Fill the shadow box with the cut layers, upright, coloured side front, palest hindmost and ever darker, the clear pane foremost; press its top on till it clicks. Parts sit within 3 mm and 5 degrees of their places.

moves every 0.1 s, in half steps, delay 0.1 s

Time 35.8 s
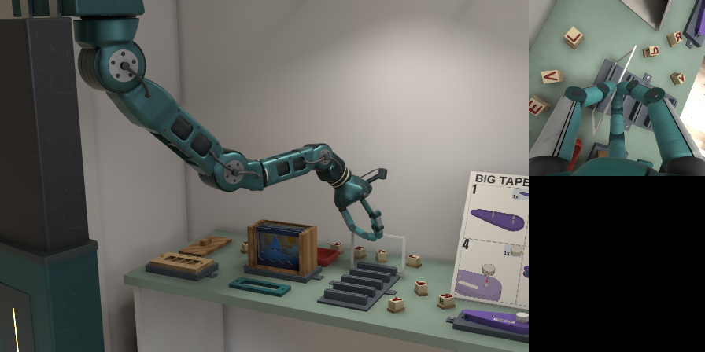C512 R563633675547583470452496413000t500490653i506504651m494504652e473583638

R500496500
R502478501t500531477i468481469
R502454501
R497430503i469481469
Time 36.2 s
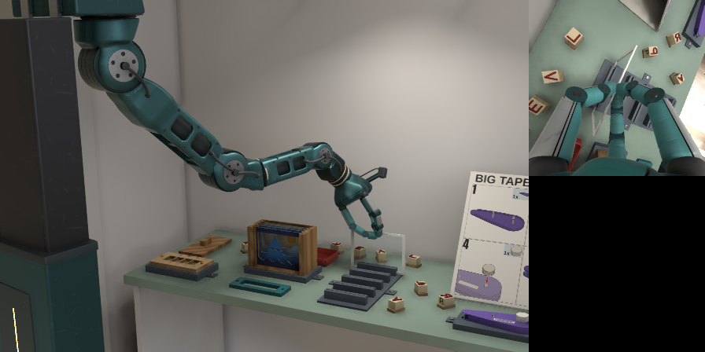C512 R563631675547583470452496413000t500491652i506503651m495503651e473582638

R493414502i469481469m533480468
R487404503
R477406502
R453420504501502498500i469481469m533479468
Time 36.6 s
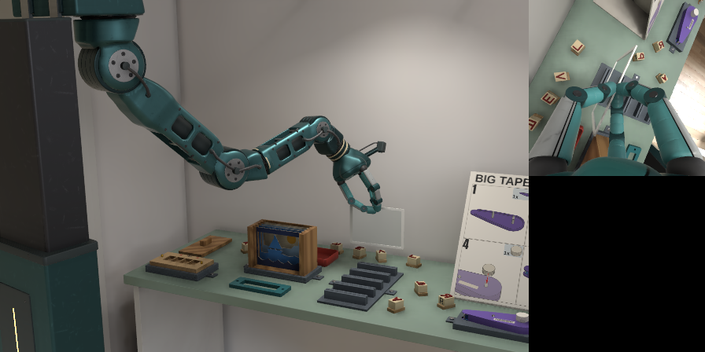C512 R561611676548583471452497412000t500491652i506503651m495503651e473581640

R429442502i469481469m533479468
R409472501i469481469m533479468
R399492501500500500500i469480469m532479468
R398504499i469480469m532479468
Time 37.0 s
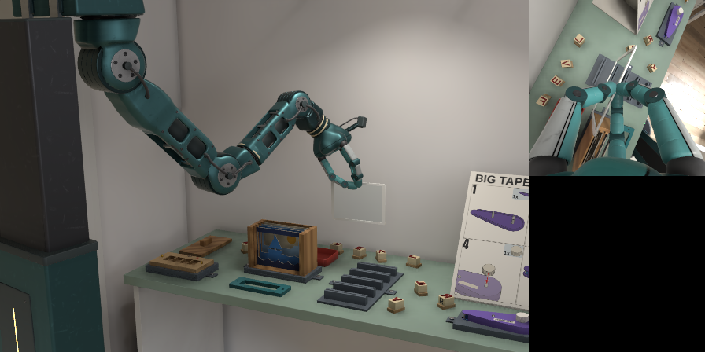C512 R545601676549583472452499413000t500491652i506503651m495503651e464588640

R398508499i469480469m532479468
R399508501i469480469m532479468
R399506501500502500500i469480469m532479468
R396506501i469480469m532479468
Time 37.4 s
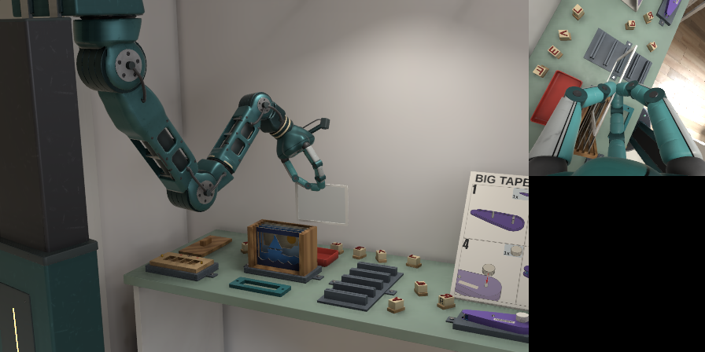C512 R523602676549583472452499412000t500491652i506503651m495503651e451596637

R399508501i469480469m532479468
R418506500i470480470m532478469
R440506501i470480470m532478469
R469504500502500501500i470480470m531478469
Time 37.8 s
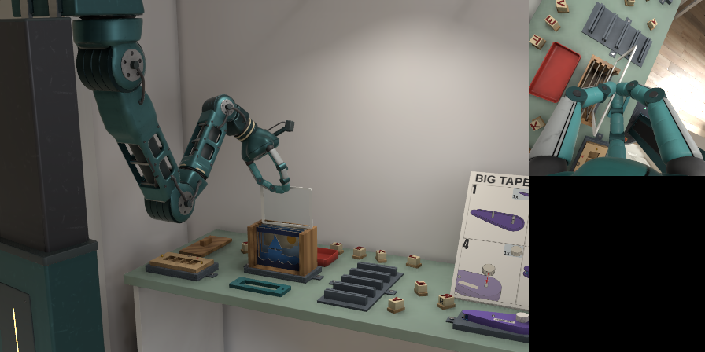C512 R503602676549583472451500413000t500491652i506503651m495503651e441600634

Ri470480470m531478469
Ri470479470m531478469
Ri470479470m531478469
Ri470479470m531478469
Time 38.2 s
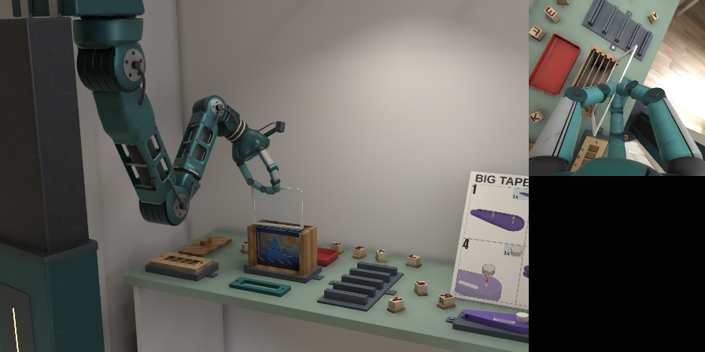C512 R501603676549583473451500413000t500491652i506503651m495503651e441600634

R499504502500500503500i470479470m531478469
R497510500i470479470m531478469
R500514500500500503500t500531476i470479470m531478469
R500518500i470479470m531478469
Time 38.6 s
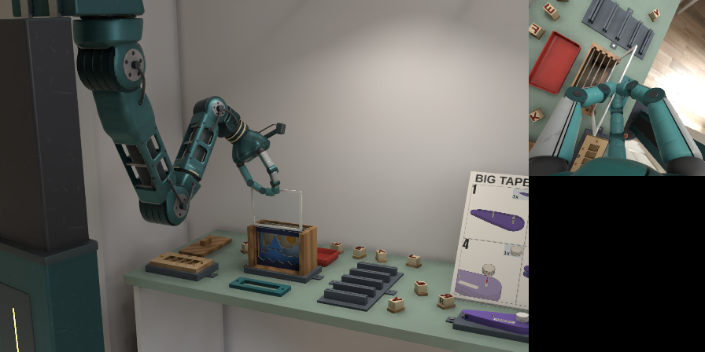C512 R501604676548584473451500413000t500491652i506503651m495503651e441600634

R500528500i470479470m531478469
R500538500i470479470m531477469
R500550500i471479470m531477469
R498562499t500525483i476483479m525483478
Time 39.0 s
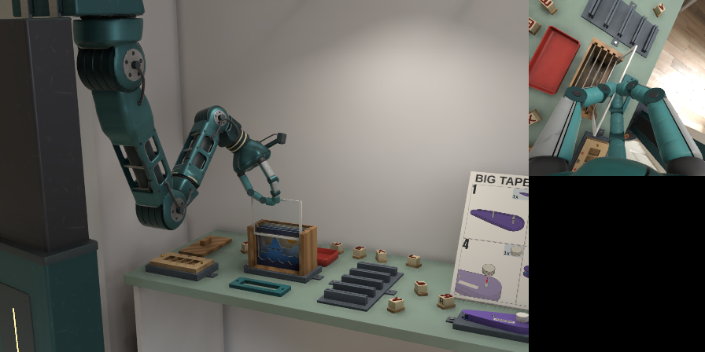C512 R501611676547584473451499413000t500491652i506503651m495503651e439602631

R500562500t500509495i491494494m509493494
R500554500t500499500i501500500m499500500
R501542498t500499500
R500528500t500499500i501501500m499501500
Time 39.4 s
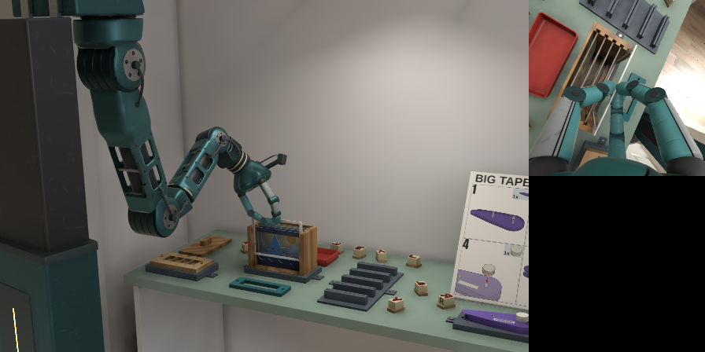C512 R501625676547584473451499413002t500488653i507504652m493504652e435604624

R498514499t500499499i502501499m499501499
Rt500496499i505503500m494504500
R500500500t500493499i507504500m491505500
Rt500494500i507504501
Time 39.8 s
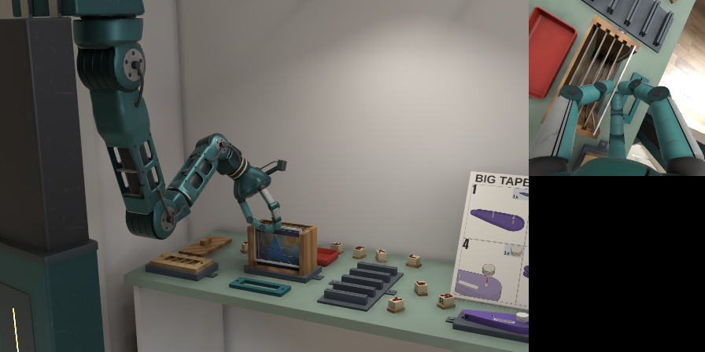C512 R501627676547584473451499413012t500484652i511507651m488507652e435605623

Rt500498501m496502501
Ri502501501
R500496500t500497501i504502501m496502501
R497476503500498500500t500490500i509505501m492505500
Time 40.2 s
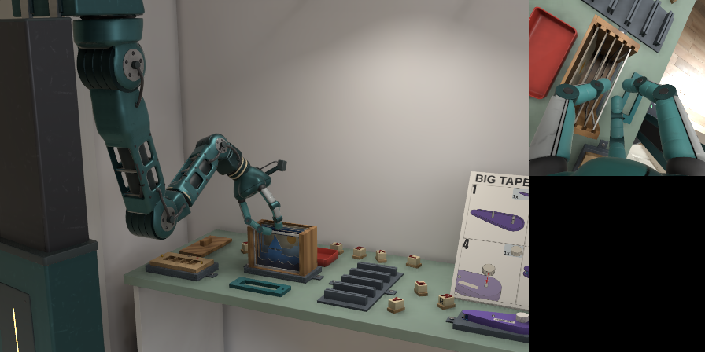C512 R501627676547584473451499413020t500482653i516509652m484509652e435605623

R494454511499494502500t500489500i509505500m491505500
R475450531498476509500i507504500m493504500
R454460553496454515500
R442474569495442516500
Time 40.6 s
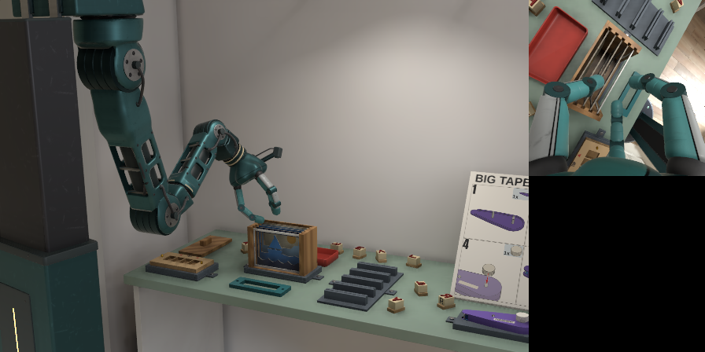C512 R497618681547586479463497407041t500471653i524514652m476514653e436603627

R437486575495438519500
R436498577495438519500
R437504575495438519500
R438512576495438522500
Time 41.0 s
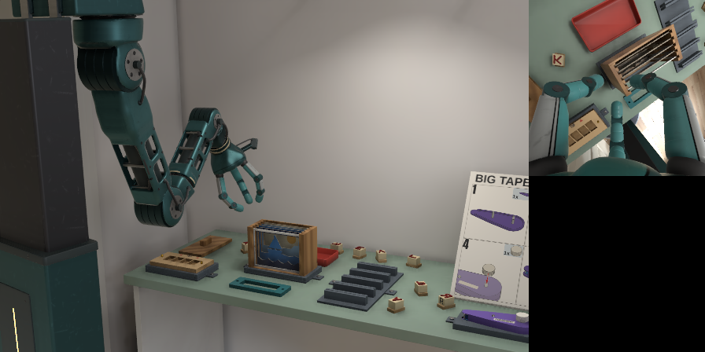C512 R481616700540591497516490402042t500470653i525515653m475515653e438600635

R438518576495438522500
R440524575495438522500
R441528573496438520500
R441534573496440520500
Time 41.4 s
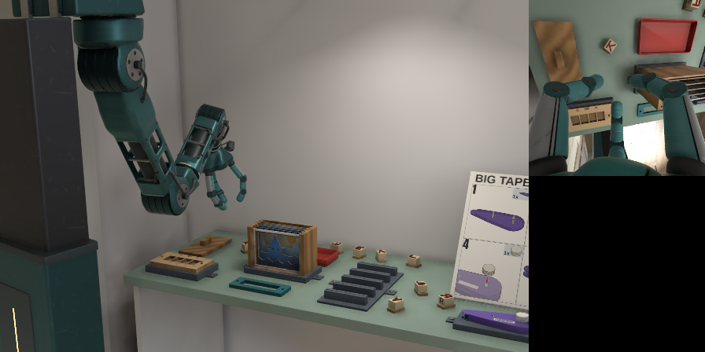C512 R469620714527596508555491417042t500470653i525515653m475515653e440597642

R443542570495444519500
R450556562496450517500
R460566550499460514500
R477566528498476509500
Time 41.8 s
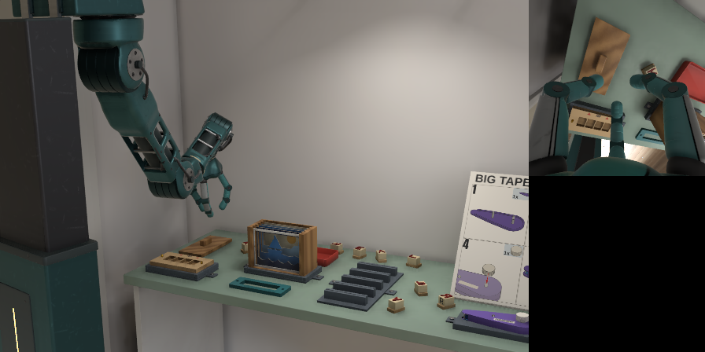C512 R456632730509599512585498448042t500470653i525515653m474515653e443589654

R492556509500490503500
R497534500502498501500
hold
hold
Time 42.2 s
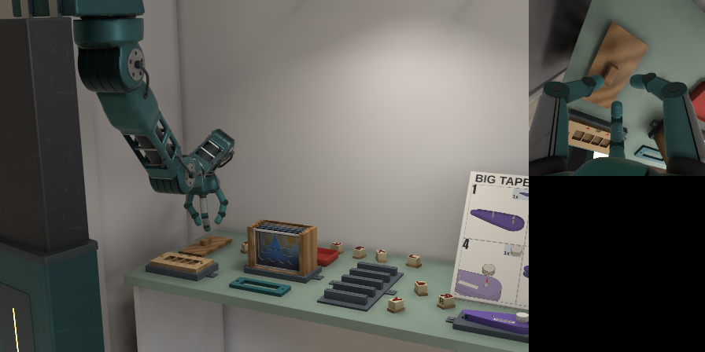C512 R455640731507599512587500452042t500470653i525515653m474515653e443588654

hold
R500516500
R500532500
R498540499
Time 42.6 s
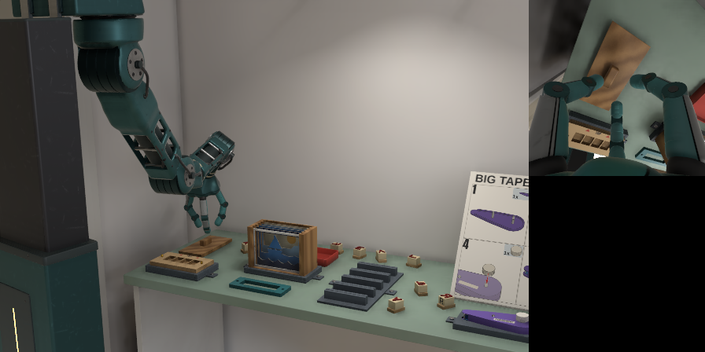C512 R455643731507599512587500451042t500470653i525515653m474515653e443588654

R500540500t500504500i497498500m503498500
R500538500t500506500i495497500m505497500
R500530500
R500518500t500506500i495497500m505497500
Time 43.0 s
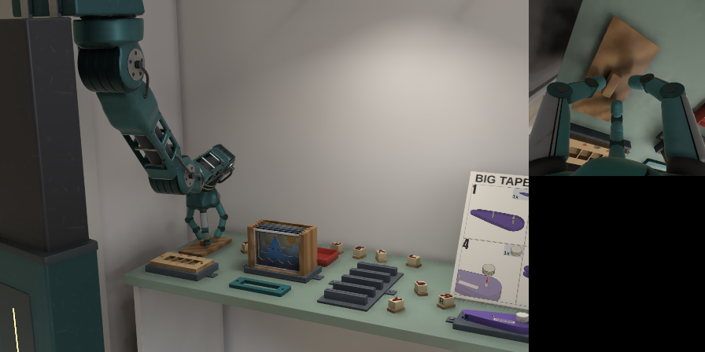C512 R455651731507599512587500451033t500475653i522512653m478513653e443588654

Rt500501500i495497500m505497500
Ri495497500
Ri495497500m505497500
Ri495497500m505497500
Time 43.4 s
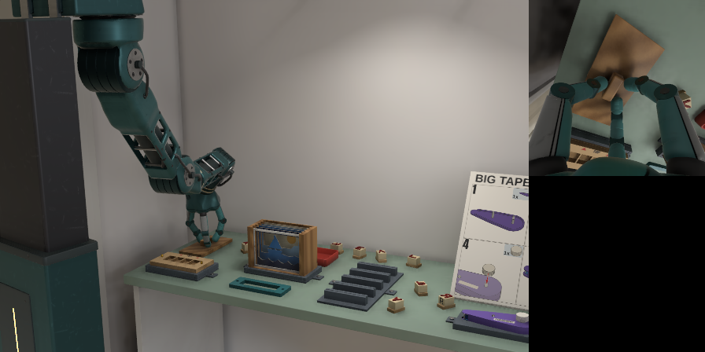C512 R455652731507599512587500451026t500476653i517510653m483510653e443588654

Ri495497500m505497500
Ri495497500m505497500
Ri495497500m505497500
Ri494497499m505497499
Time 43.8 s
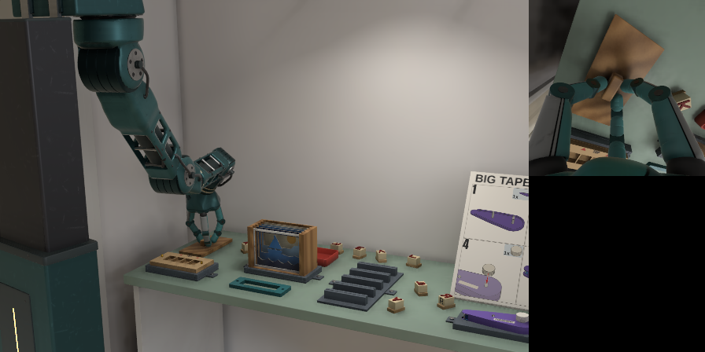C512 R455652731507599512587500451017t500476653i511507653m488507653e443588654

Ri494496499m500500499
Ri494496499
Rt500508497i492495495m509495496
R498496499t500521490i477487482m524486484
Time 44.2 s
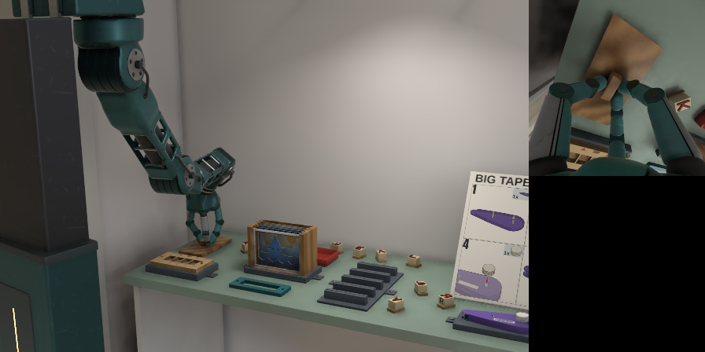C512 R455652731507599512587500451014t500475653i508505654m489506652e443588654

R498476499t500531483i467481468m534480471
R500450500t500534480i466480465m533481467
R505424497500504500500m533481468
R512408492500512500500
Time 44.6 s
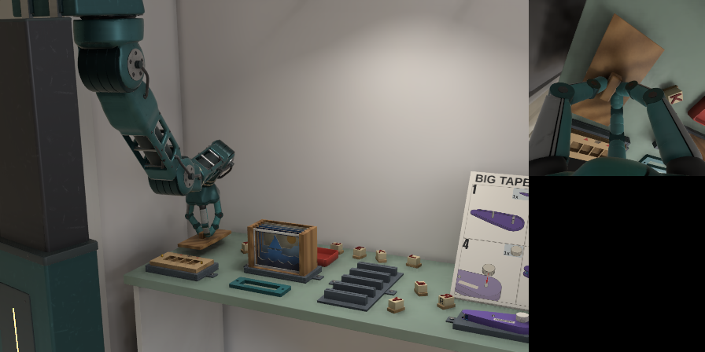C512 R455642731507599512587500450007t500477652i505503651m495503650e443589653

R524406480500524500500
R535414469499536502500
R551430456499548502500
R560442448500558500500
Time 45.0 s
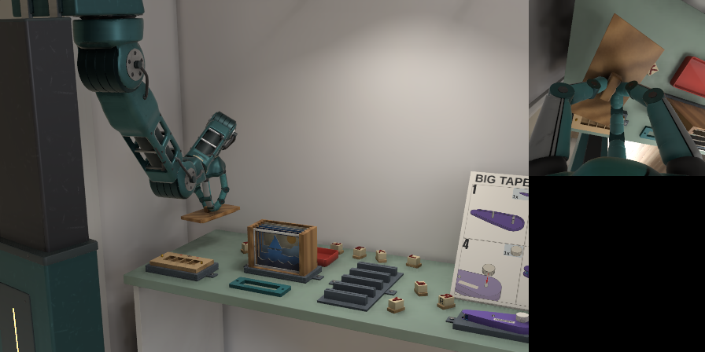C512 R463624724510599510571500430007t500477652i505503651m495503650e445591650

R565454442498564499500
R568462442498568499500
R571470441500570500500
R571478441500568500500
